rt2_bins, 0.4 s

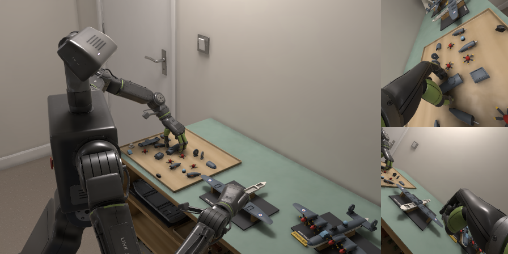R 440 -134 159, 45 47 -76, 55 53 65, 0, tips 21 44 80, 18 47 124, 6 44 74, -10 40 66, -22 38 59. L 427 496 23, 0 0 -100, -66 75 0, 54, tips 15 -12 125, 23 -81 126, 6 -80 126, -10 -40 66, -21 -39 60. Base. Camera -28 -1123 969, 28 85 -45, 95 -31 1

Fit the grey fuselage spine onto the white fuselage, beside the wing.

0 128 128 128 128 128 128 255 128 128 128 128 128 128 128 128 128 128 128 128 128 128 128 128 128 128 128 128 128 145 128 124 128 128 134 128 128 134 128 128 128 128 128 128 128 128 128 128
